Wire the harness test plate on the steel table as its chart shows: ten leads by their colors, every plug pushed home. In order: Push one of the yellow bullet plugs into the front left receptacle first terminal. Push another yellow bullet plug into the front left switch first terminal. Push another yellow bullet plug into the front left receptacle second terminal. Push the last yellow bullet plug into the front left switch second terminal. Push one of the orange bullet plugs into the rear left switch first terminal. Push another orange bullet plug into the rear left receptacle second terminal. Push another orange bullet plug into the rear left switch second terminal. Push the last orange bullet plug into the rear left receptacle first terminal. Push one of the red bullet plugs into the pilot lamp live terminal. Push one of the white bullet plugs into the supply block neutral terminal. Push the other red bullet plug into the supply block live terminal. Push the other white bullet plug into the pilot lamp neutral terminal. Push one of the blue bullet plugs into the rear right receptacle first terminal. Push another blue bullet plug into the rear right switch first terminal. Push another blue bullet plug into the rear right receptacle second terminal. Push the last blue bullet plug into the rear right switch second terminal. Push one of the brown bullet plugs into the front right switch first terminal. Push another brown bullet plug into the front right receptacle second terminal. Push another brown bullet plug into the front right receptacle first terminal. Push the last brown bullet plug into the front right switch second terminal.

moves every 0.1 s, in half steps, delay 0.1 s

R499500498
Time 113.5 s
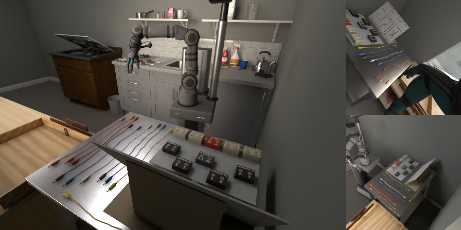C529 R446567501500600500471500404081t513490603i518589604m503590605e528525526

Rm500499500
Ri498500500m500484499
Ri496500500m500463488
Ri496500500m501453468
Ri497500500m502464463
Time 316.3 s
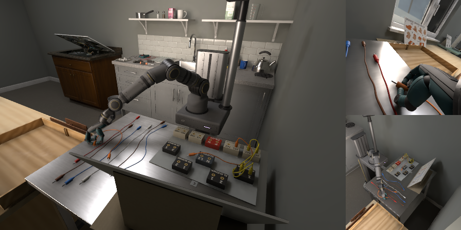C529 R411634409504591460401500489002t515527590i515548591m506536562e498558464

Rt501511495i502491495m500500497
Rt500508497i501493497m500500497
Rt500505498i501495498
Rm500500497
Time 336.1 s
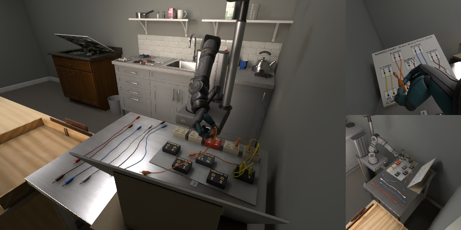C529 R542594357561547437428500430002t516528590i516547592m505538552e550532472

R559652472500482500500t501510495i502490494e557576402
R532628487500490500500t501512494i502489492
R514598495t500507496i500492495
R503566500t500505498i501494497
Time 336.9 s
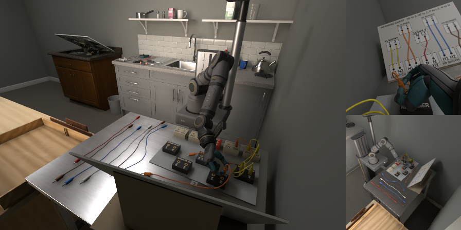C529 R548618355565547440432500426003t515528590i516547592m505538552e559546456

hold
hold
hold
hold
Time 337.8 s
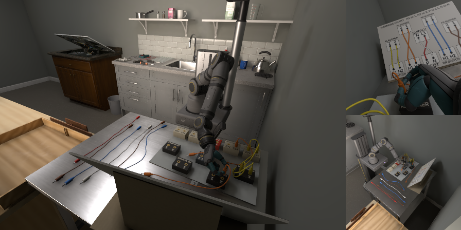C529 R548619355566544439433500426003t515528590i516547592m505538552e559548454

R498512501
R498508501
R498506501
hold
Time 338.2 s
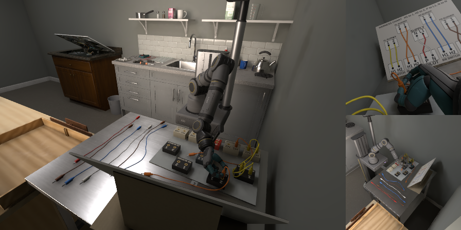C529 R548621355567542439432500426003t515528590i516547592m505538552e559549453

hold
Rt501507497i501493495
Rt501509496i501491494
Rt501510495i502490493
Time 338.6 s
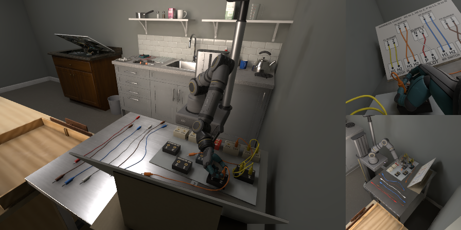C529 R548621355567542439432500426003t515528590i515547591m505538552e559549453

R498500501t501512495i502489493
Rt502513494i503488492
Rt501514493i502487491
Rt501509496i501490494
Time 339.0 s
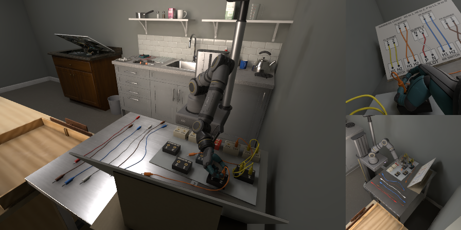C529 R548621355567542439432500426002t516528590i516547591m505538552e559549453

Rt500507497i501492495
Rt501509496i502491494
Rt501511494i503489492
Rt501510495i502489493
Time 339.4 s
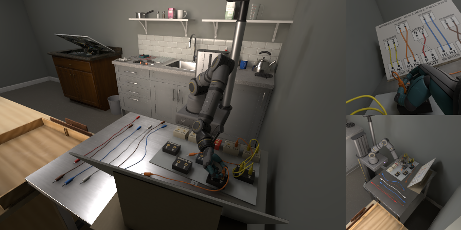C529 R548621355567542439432500426002t516528590i518547591m505538552e559549453

Rt500506498i499494497
hold
Rt501507497i502492495
Rt501509496i502490494
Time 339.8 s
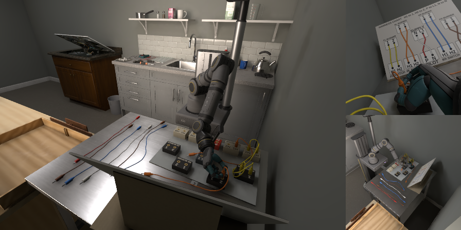C529 R548621355567542439432500426002t516528590i516548591m505538552e559549453

Rt500508496i501491494
Rt500505498i500494497
Rt500506497i501493496
R498504501t501510496i502490494
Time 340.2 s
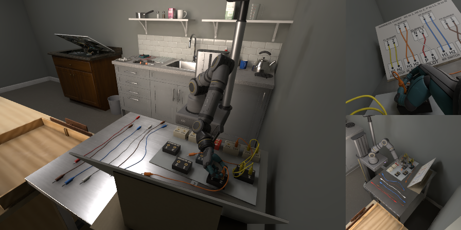C529 R548621355567542439432500426002t516528590i515548591m505538552e559549453

R498506501t501512494i503488492
R498506501505500506500t501514493i503486491
R498506501511500512500t502516491i504485489
R498504501517500517500t502517490i504483488
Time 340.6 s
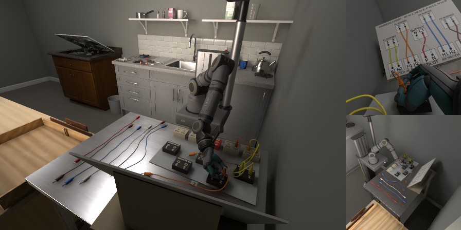C529 R548622355566545440432500426002t516529590i515548591m505538552e560549453

R498504501518500519500e509488513
R498502501512500516500
R498504504504500512500
R498506504497500510500
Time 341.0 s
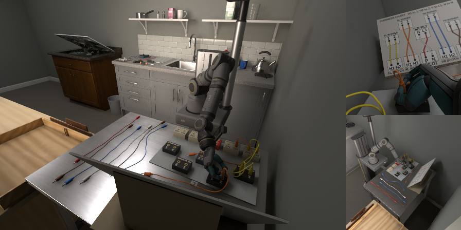C529 R548622355562554443433499426002t516529590i515548591m505538552e561548455

R496506505496500508500
R498508504495500506500
R498510504495500506500
R497510502495500506500
